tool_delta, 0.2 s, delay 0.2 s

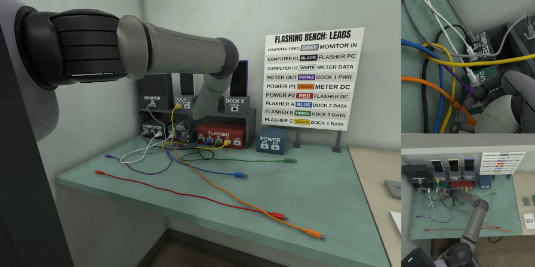R -89 340 897, 2 92 39, -70 -27 67, 1, tips 16 28 91, 16 45 92, 6 38 52, -8 37 46. Base. Camera 362, -2 33 95, 100 5 0

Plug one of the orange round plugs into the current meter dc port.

R509497496500500500499t501509495i502492495m500500500r500500500 B500500500
